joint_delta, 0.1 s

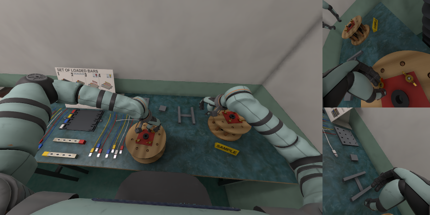R joints 30 50 -25 124 75 -99 62, 439 -201 222, 0 0 -100, 94 34 0, 26, tips 13 20 104, 20 59 105, 6 58 105. L joints 80 48 -96 115 83 -52 34, 360 68 134, -9 24 -97, -33 91 25, 15, tips 13 -26 104, 19 -53 105, 5 -53 104. Torso joints 382. Base. Head 3 49. Camera 81 4 660, 65 3 -76, 5 -100 0

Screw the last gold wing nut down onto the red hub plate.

R500500500501500499501501t501500500i500500500m500500500 L505482509442702497066499t500500500i500503499m500500500 B500500500
